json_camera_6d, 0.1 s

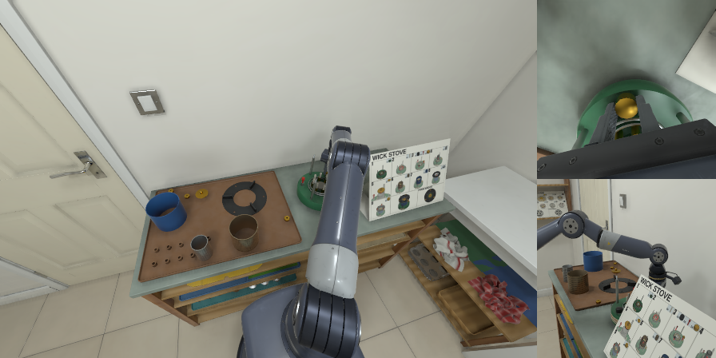R 306 -28 968, 0 71 70, 85 37 -37, 31. Base. Head -16 45. Camera 747, 0 -70 -71
{"arm": {"position": [0.306, -0.028, 0.968], "rotation": [0.521, -0.603, 0.605, 0.854, 0.366, -0.371], "gripper": 0.031}, "base": [0.000, 0.000, 0.000], "head": [-0.274, 0.790]}

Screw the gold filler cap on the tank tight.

{"arm": {"position": [0.305, -0.028, 0.968], "rotation": [0.861, -0.362, 0.357, 0.508, 0.604, -0.614], "gripper": 0.000}, "base": [0.000, 0.000, 0.000], "head": [-0.274, 0.790]}
